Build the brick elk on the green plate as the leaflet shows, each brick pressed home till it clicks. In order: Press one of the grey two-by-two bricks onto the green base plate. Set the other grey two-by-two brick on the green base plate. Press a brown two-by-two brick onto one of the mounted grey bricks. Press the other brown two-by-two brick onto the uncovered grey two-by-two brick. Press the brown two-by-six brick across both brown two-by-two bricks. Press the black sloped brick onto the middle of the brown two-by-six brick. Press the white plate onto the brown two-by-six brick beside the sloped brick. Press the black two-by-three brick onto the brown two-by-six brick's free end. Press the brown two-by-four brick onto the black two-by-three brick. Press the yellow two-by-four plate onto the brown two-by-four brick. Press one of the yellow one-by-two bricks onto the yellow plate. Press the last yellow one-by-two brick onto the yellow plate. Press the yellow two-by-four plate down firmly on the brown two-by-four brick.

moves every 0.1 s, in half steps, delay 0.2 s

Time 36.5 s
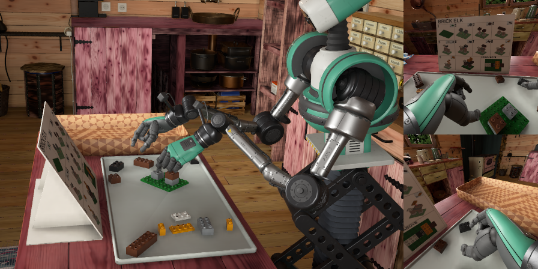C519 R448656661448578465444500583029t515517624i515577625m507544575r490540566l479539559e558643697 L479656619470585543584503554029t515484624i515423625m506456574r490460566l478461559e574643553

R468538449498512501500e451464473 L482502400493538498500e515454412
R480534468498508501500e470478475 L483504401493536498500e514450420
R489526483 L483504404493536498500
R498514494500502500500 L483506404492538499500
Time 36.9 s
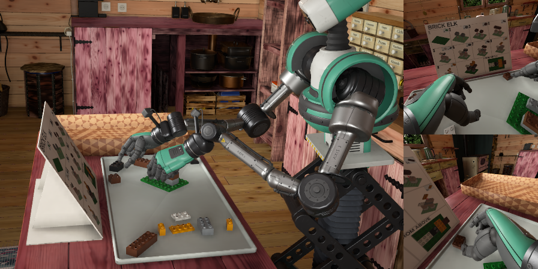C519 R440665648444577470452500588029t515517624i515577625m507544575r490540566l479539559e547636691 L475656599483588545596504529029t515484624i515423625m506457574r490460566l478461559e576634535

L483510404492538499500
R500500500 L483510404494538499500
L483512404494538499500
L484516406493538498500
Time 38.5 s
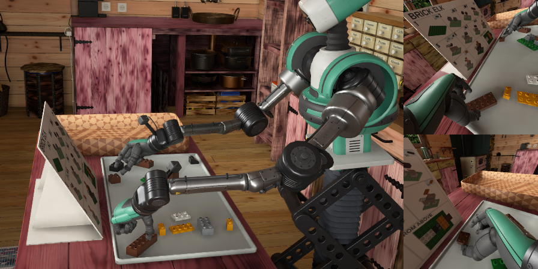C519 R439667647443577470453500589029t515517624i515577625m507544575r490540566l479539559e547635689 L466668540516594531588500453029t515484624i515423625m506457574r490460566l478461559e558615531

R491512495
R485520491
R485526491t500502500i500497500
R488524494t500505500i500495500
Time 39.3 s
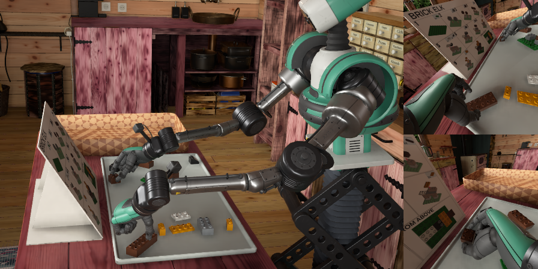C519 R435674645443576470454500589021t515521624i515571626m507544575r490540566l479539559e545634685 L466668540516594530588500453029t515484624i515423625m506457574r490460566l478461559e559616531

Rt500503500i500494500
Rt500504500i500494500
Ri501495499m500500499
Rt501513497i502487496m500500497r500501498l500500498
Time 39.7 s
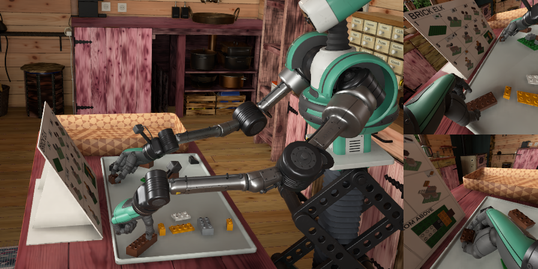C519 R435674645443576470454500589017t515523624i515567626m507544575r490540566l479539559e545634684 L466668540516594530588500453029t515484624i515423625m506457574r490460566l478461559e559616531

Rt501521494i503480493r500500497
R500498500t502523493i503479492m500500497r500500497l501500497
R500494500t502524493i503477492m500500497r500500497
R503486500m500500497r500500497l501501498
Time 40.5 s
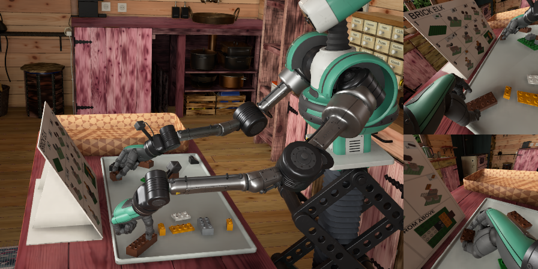C519 R438669646444576469451500587015t515524624i515565625m507544568r490540560l479539554e547635688 L466668540516594531588500453029t515484624i515423625m506457574r490460566l478461559e559616531

R595468530499468498500e564528607
R600474531498464501500m500500497l500501498e570518608
R595486527498466501500e568506599
R581498523499472498500m500501498r499501499l500501499e557496582
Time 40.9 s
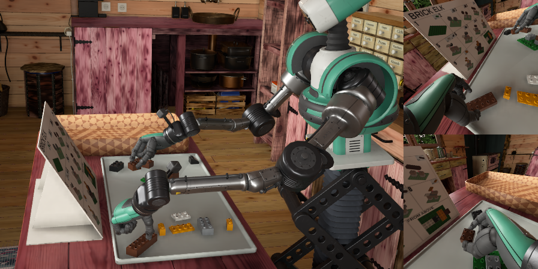C519 R456662651451576457434500575015t515525624i515565625m507544564r491541557l479541552e559641709 L466668541516594531588500453029t515484624i515423625m506457574r490460566l478461559e558616531

R555512515499480498500
R532518508500488500500
R512514503r500502499
hold
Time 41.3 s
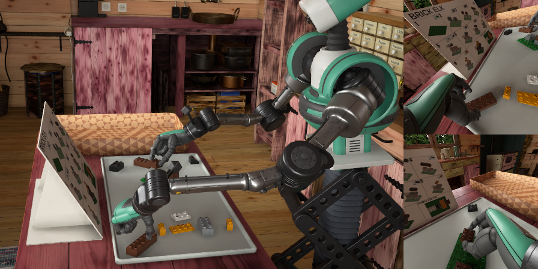C519 R469664654458576450424500564016t515525624i515565625m507545563r490542556l478541551e568640721 L466668541516594530588500453029t515484624i515423625m506457574r490460566l478461559e559615531

hold
hold
R500504500499496498500 L506506498
R499508498 L512514499
R497510500500496500500 L511522504
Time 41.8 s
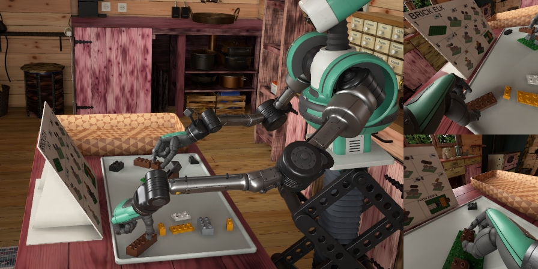C519 R469665654459576450423501563016t515525624i515565625m507545563r490543556l478542551e569640722 L466668540516594530588500453029t515484624i515423625m506457574r490460566l478461559e559616531

R500510500 L510526513t500497500i500502500
R501510502 L507524512t500495500i500505500
R500510500 L505518509
R500510500 L501510504t500496500i500504500
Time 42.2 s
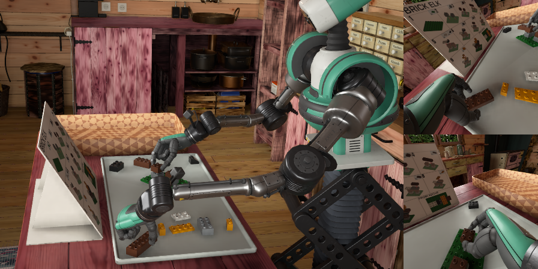C519 R469667654460576449422501562016t515525624i515565625m507545563r490543556l478542551e569640722 L468673542516594530588500453025t515481624i515425625m506457574r490460566l478461559e561618531

R502516499 L501506502t500496500i500504500
R502522499 Lt500496500i500504500
R502526499 Lt500496500i500504500
R500526500 Lt500496500i500504500
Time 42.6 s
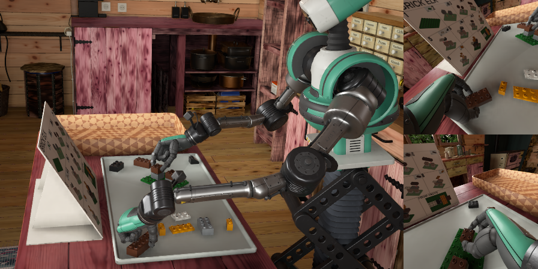C519 R469668654460576449422500562015t517525624i515565625m507545563r490543556l478542551e570640722 L469675543516594530588500453018t515476624i515430625m506457574r490460566l478461559e561619532

R500530500t500523493i504478492 Lt499500500i500501500
L497502500t500492498i501508498m500500499r500500499l501500499
Lt501484495i502516495m500500497r500500497l501500497
Rt497523493 Lt502477493i503522493
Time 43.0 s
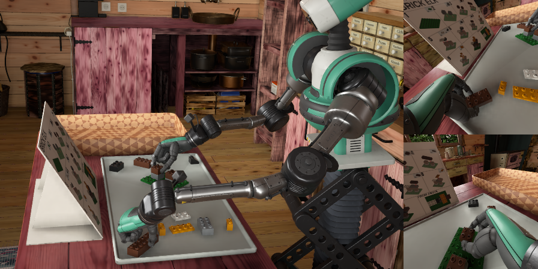C519 R469670654459575448421500562016t518524624i516564625m507545563r490543556l478542551e570641721 L469675542516594530588500453016t515475624i515431625m506457574r490460566l478461559e561619532

Lm500500497r500500497l501500497
Lm500500497r500500497
Lm500500497l500499498
L496502501m500500497r500500497l500500498
hold
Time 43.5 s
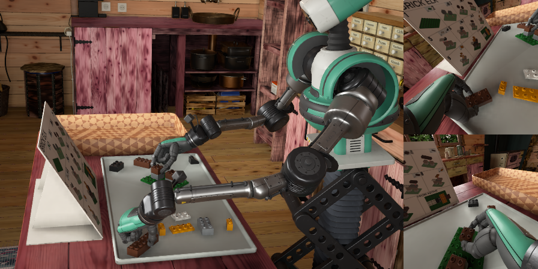C519 R469670654459575448422500562016t518524624i516564625m507545563r490543556l478542551e570641721 L469675542516594530588500453014t515473624i515433625m506457570r490460561l479461555e561619532

Lm500500497r500499497l500499498
hold
Lm500500497l500499498
Lr499499498
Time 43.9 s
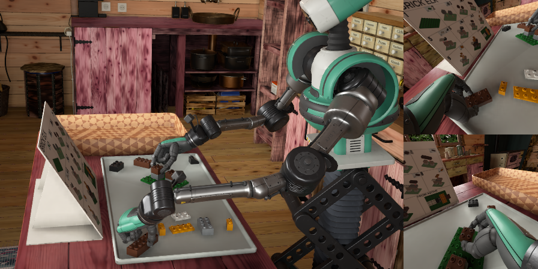C519 R469670654459575448422500562016t518524624i516564625m507545563r490543556l478542551e570641721 L468675543516594530588500453014t515473624i515433625m507456566r490459558l479460553e561619532

R500516497t497530489i504473489 Lt503472490i504527490m500499498l500499499
R500508497t497532489i504472488 Lt503471489i504528489r500499499
R500504497t498516496i502485495 L497498500t503470489i505529489m500499499r500498499
R499502498t500499500i499500500 L497492500
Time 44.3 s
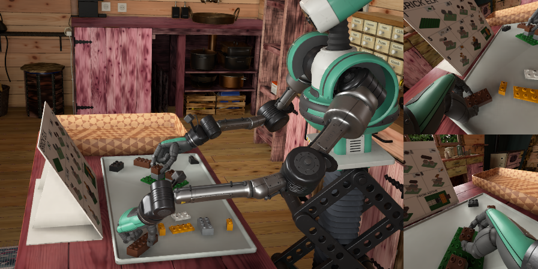C519 R469669654459576449422500562015t518525624i517565625m507545563r490543556l478542551e570641721 L468675543516594530588500453014t515473624i515433625m507456563r490458556l478458551e561619532

R499500498500500500500t500499500i499501500 L500480503499498498500
R500500500t500498500i499501500 L500466510500494500500
R502496499t500498500i500501500 L502456529500486500500
R500490500t500498500i500502500 L504452550500476500500
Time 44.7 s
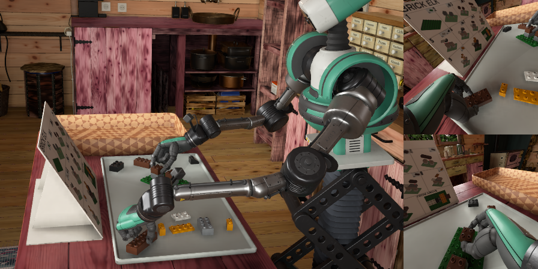C519 R469669654460576449422501562019t518522624i516567626m507545563r490543556l478542551e570641721 L468671543516594530589500455014t515473624i515433625m507455563r490457556l478458551e562619530

R500480500t499495500i500508500m500499504r500498504l500499502e492492506 L507454573500468500500
R501474502t498497500i499508500m500498507r500499503l500498505 L509460589500464500500
R504472505500496500500m500498507r500498507 L509466599502464499500
R505472513501490502500t498498500i499504500m499500506r500499504 L509474602502462499500
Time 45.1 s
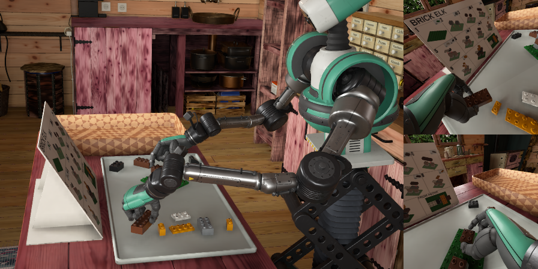C519 R469666654460576449422500562026t517518624i516573626m507544566r490542558l478540553e569640722 L469662557509594532597500474014t515473624i515433625m507455563r490457556l478458551e571620525

R508478519504480502500m499500505r500500504l501500502 L507478603503462500500
R510486523505470503500t499499500r500500502 L509484605503462500500
R510490523505464503500m500500502r500500502l500500502 L509486605502462499500
R510494525505462503500r500500502l500500502 L509490605502460499500
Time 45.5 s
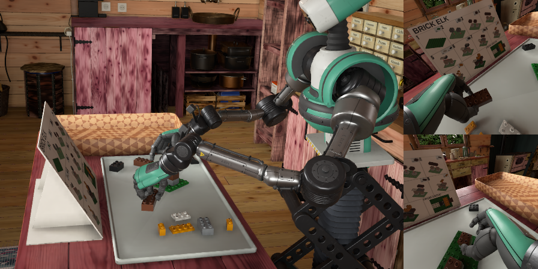C519 R471662657466577446414498551029t515516624i515577626m506543573r490541563l479540557e570635729 L471658578500594534600500500014t515473624i515433625m507455563r490457556l478458551e572623527

R509494524505460503500r500500502 L507492603500460500500e466532557
R511496524505460503500r500499501 L507494603500462500500e461530566
R511498524505460503500r500499501l501500501 L507494603500462500500
R510498525505460503500 L509496605502462499500
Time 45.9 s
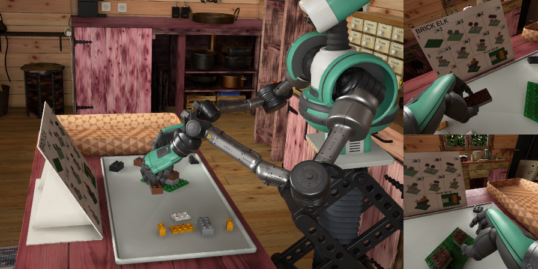C519 R473660661479578441403494525029t515516624i515577626m506543574r490541566l478539559e571625741 L472656600491594533596499527014t515473624i515433625m507455563r490457556l478458551e566630539

R509498524505460503500 L509500605500462497500
R510498523507460505500 L507502606499462498500
R511498524507460505500 L509504605500462500500
R510498525507460502500 L510508604500462500500e470498610
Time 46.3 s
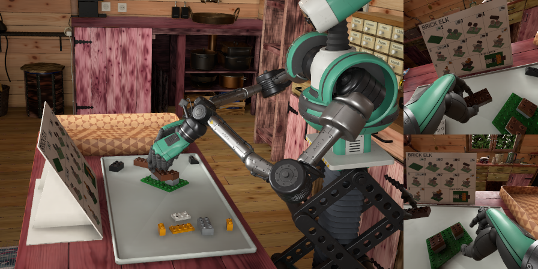C519 R476660666494581441401490497029t515516624i515577626m506543574r490540566l479539560e569613748 L474656622483594530585498552014t515473624i515433625m507455563r490457556l478458551e558635559

R509498524507462502500 L508510595500466500500e475490604
R510500520505460503500 L506512582500470500500e479484590
R512502519505460503500 L505514562500478500500e482480565
R512500519505458503500 L505516539500486500500e486482537
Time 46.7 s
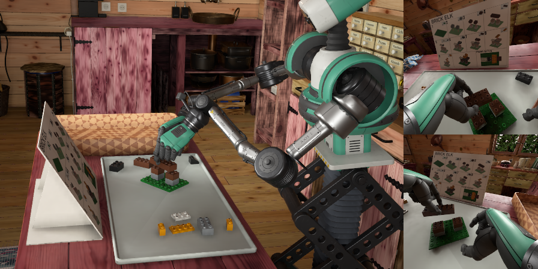C519 R479660671508583445406488469029t515516624i515577626m506543574r490540566l479539560e567608750 L475658641476594525570499572014t515473624i515433625m507455563r490457556l478458551e553634580

R512500519507458505500 L503512520500492500500e491490517
R512500519507460505500
R512500519505460503500
R512500519507460502500
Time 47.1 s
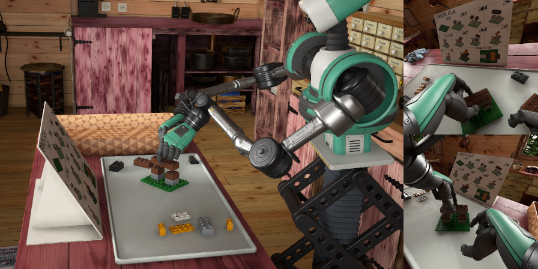C519 R481661675520586453419487443029t515516624i515577626m506543574r490540566l479539560e565610748 L476660647474594523564499577014t515473624i515433625m507455563r490457556l478458551e551631586

R512502519508460504500
R512502519507460505500
R512502519505460503500
R512504519507460502500
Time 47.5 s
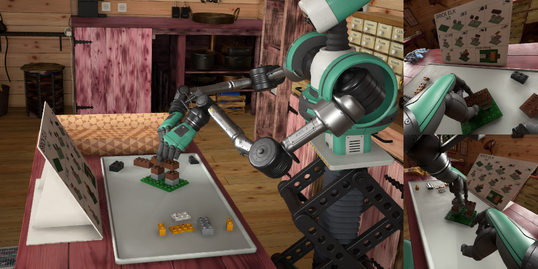C519 R484661680529589464439488422029t515516624i515577626m506543574r490540566l479539560e561612745 L476660647474594523564499577014t515473624i515433625m507455563r490457556l478458551e551631586

R512504519508460504500
R512504519508460504500
R512504519507460502500
R514504517505460503500
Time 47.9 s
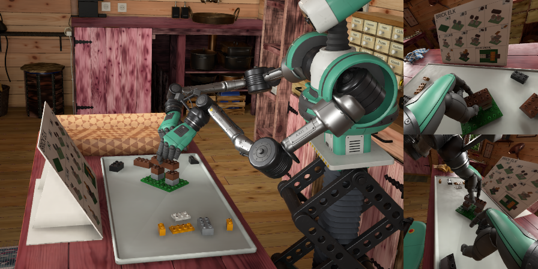C519 R487662684535591477464491407029t515516624i515577626m506543574r490540566l479539560e555612741 L476660647475594523564499577014t515473624i515433625m507455563r490457556l478458551e551631585

R514504517505460503500
R514506517508460504500
R512508516508460504500
R512508519507460505500
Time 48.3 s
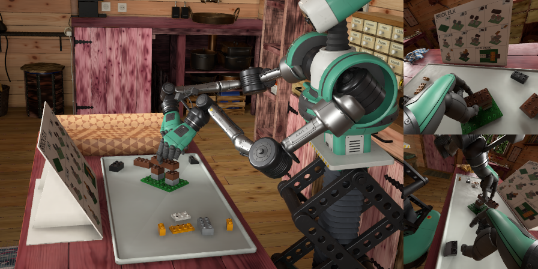C519 R490663688537593492492494400029t515516624i515577626m506543574r490540566l479539560e550612736 L476660647475594523564499577014t515473624i515433625m507455563r490457556l478458551e551631585

R512510516505464503500
R510510513505468503500
R508512507506476501500
R505510503503484500500
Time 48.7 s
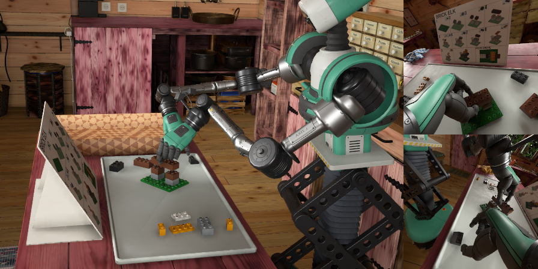C519 R492665692534594505518498402029t515516624i515577626m506543574r490540566l479539560e547612733 L476660647475594523564499577014t515473624i515433625m507455563r490457556l478458551e551631585

R502508503503490500500
hold
hold
hold
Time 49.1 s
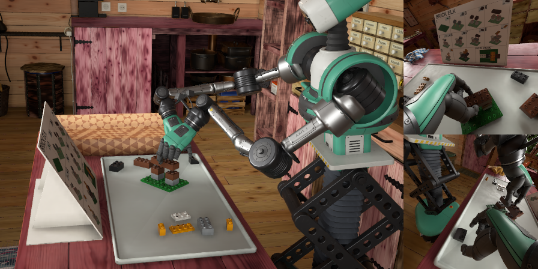C519 R492667693533594510527500404029t515516624i515577626m506543574r490540566l479539560e545612731 L476660647475594523564499577014t515473624i515433625m507455563r490457556l478458551e551631585

hold
hold
hold
L503500500
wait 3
R509502498498500501500 L499502498497498500500
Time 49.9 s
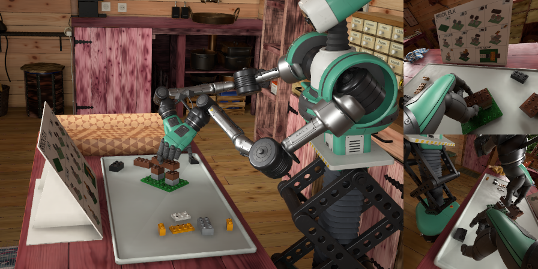C519 R493667693533594510527501404029t515516624i515577626m506543574r490540566l479539560e545612731 L476660647475594523564499577014t515473624i515433625m507455563r490457556l478458551e551632585

R518508496498498501500e511498514 L500508497494496502500e493492501
R521518501 L502510499e492490496
R518524504t500503500i500497500 L500512500498498501500e492490493
R514524505t500505500i500495500 L500510500e493492495
R510518503t500505500i500495500 L500510500e492494493
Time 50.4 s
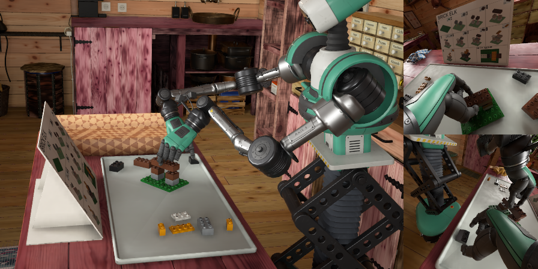C519 R495669693533594509527500404029t515516624i515577626m506543574r490540566l479539560e547612733 L476662646473594520563502578014t515473624i515433625m507455563r490457556l478458551e550630585

R506510501t500504500i500494500 L500514500e494494492
R503506500t500504500i500494500 L500522500e495496494
Rt500504500i500494500 L500530500e496498495
Rt500504500i500494500 L500538500e499500496
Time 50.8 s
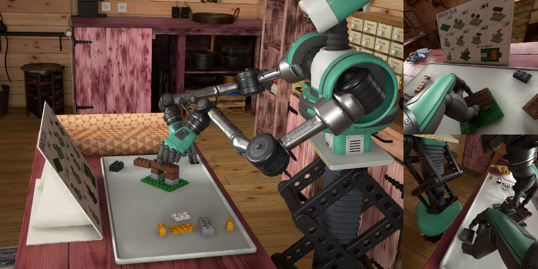C519 R498673693533594509527500404020t515522624i515571626m506543574r490540566l479539560e549613734 L476663646472594520563502578014t515473624i515433625m507455563r490457556l478458551e548628584

Rt499500500i500498500 L500542500e500500497
Rt501511497i502488496m500500499r500500498l500500499 L500542500e499500498
R497502500t502523493i504477492m500500497r500500497l500500497 L500534500
Rt503531489i505470488
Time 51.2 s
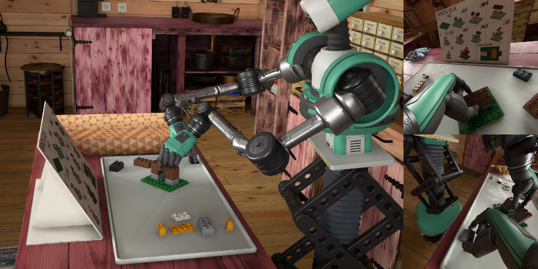C519 R498673693533594509527500404017t515523625i515567626m506543574r490540566l479539560e549613734 L476667646472594520563502578013t517473624i515433625m507455563r490457556l478458551e547627583

Ri504472488m500500497r500500497l501500497 L500524500
Rt503531489i505471488m500500497r500500497
Rm500500497r500500497l501500498
Rt503530489m500500497r500500497l500500498
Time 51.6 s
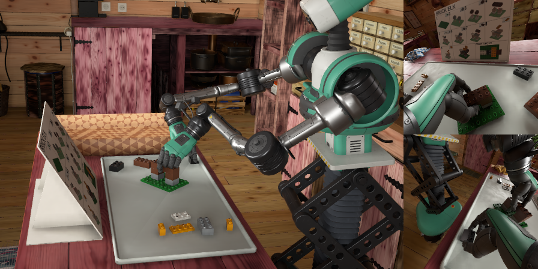C519 R498673693533594509527500404014t515525624i515566625m506543570r490540562l479539556e549613734 L476668646473594519563502578014t517473624i515433625m507455563r490457556l478458551e547627583

R496502501
R493502501m500500497r500501497l500500498
hold
Rm500500497l500501498
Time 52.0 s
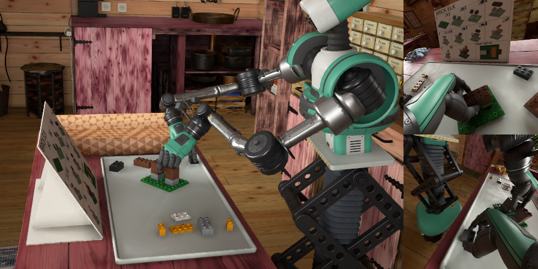C519 R498673693533594509527500404014t515526624i515566625m506544567r491540559l479540554e549613734 L476668646473594519563502578014t517473624i515433625m507455563r490457556l478458551e547627583

Rm500501498r499501499
hold
L500520500t501472490i504527490
Rm500501499r500501499l500501499 L500510500t501474491i504526491
L500502500t501484496i503516496
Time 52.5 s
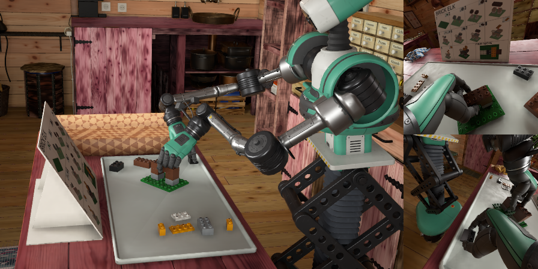C519 R497673693533594509527500404014t515526624i515566625m506544563r490541557l479541552e548613734 L476668646473594519563502578014t517473624i515433625m507455563r490457556l478458551e547627583

L500500500t500497500i501503500
L500498500t500501500i500499500
L500498500t500501500i500499500
L500496500t500501499i500499499
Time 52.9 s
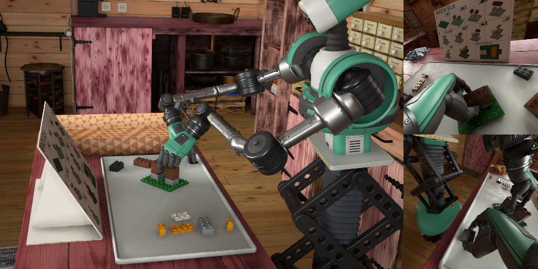C519 R497673693533594509527500404015t516526624i515566625m506545563r490542556l478542551e548613734 L476667646473594520563502578016t517475624i515431625m507455563r490457556l478458551e547627583

L500490500t500502500i500498500
L500484500t500507500i500493500m500501503r500502502l500501502
L500476500t499506500m500501507r500501503l501502503
L500476500i500497500m500502507r500502506l501502506
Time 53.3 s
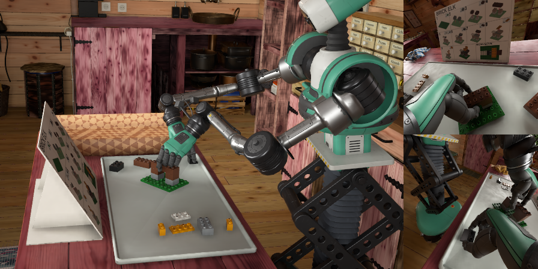C519 R497673693533594509527500404015t516526624i515566625m506545563r490542556l478542551e548613734 L476665646473594520563501578021t516478624i515428625m507456563r490457556l478458551e546627583

L500484500m500500506r500501504
Lm500500505l500500503
Lr500500502l500500502
hold
